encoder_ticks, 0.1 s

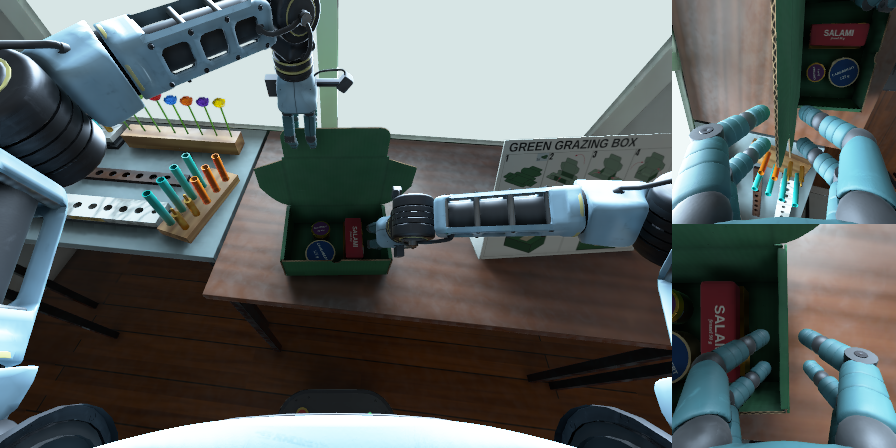R joints 86 40 -112 114 -130 66 -3, 481 -126 84, 41 -1 -91, 0 -100 1, 26, tips 18 -21 131, 19 21 131, -19 28 133, -19 -22 131. L joints 103 15 -95 66 -85 88 -129, 588 64 301, 16 0 -99, -99 -1 -16, 26, tips 19 21 131, 19 -21 131, -19 -22 131, -19 21 131. Torso joints 742. Base. Head 0 54. Camera 128 -1 632, 59 0 -81, 0 -100 0
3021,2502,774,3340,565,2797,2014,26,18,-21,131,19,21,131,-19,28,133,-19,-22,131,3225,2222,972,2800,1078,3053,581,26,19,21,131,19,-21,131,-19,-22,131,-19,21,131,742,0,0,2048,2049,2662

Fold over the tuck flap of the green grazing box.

2996,2502,762,3327,523,2770,2026,17,19,-17,131,19,17,131,-19,18,131,-19,-16,131,3226,2223,972,2802,1079,3055,582,18,19,16,131,19,-18,131,-19,-18,131,-19,17,131,742,0,0,2048,2049,2662
